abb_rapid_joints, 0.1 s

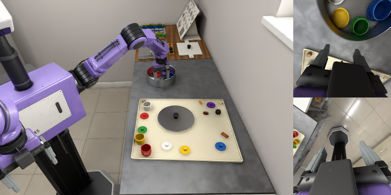R joints 148 39 64 106 97 115 -160, 401 -137 369, 0 0 -100, 0 -100 0, 94. L joints 139 35 -78 95 62 -61 48, 149 707 104, 0 1 -100, 63 78 1, 68. Torso joints 781. Base. Camera 840 -132 857, -54 54 -64, 74 67 -6
T_ROB_R: MoveAbsJ [148.3,39.1,64.4,106.1,96.9,114.9,-160.0], vmax, fine, tool0;
T_ROB_R: g_MoveTo 94.0;
T_ROB_L: MoveAbsJ [138.6,34.8,-78.2,95.2,61.5,-60.8,47.6], vmax, fine, tool0;
T_ROB_L: g_MoveTo 68.0;
Set_torso [781.1];
Set_base [0.0,0.0,0.0];

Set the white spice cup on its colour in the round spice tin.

T_ROB_R: MoveAbsJ [148.3,39.2,64.4,106.2,97.0,114.8,-159.8], vmax, fine, tool0;
T_ROB_L: MoveAbsJ [140.5,27.0,-75.0,108.4,61.1,-53.8,32.8], vmax, fine, tool0;
